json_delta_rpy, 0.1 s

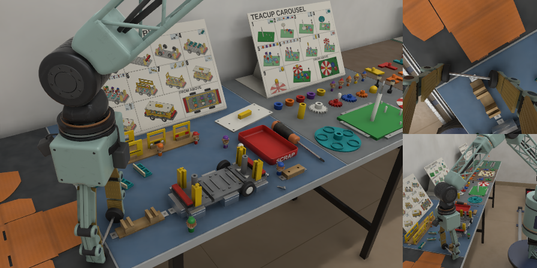R 759 -544 30, 0 0 -100, -60 -80 0, 110. Base. Camera 860 -19 579, -44 -72 -54, -86 51 2

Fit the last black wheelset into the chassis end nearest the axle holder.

{"arm": {"position": {"x": 0.0, "y": 0.0, "z": 6.3}, "grip": 0.57}}
